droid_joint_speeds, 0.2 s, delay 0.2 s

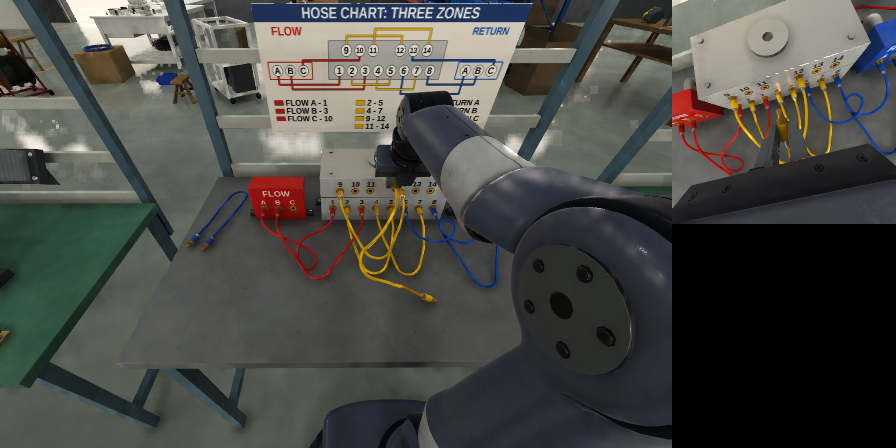R joints -3 9 84 -3 57 4, 532 18 230, 50 -1 -87, -1 -100 1, 15. Torso joints 405. Base. Head 0 44. Camera 23 153 585, 72 0 -69, 0 -100 0

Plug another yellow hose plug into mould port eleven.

[-0.08, 0.43, -0.02, -0.08, -0.40, 0.15, 1.00, 0.000, 0.000, 0.000, 0.00, 0.00, 0.00]
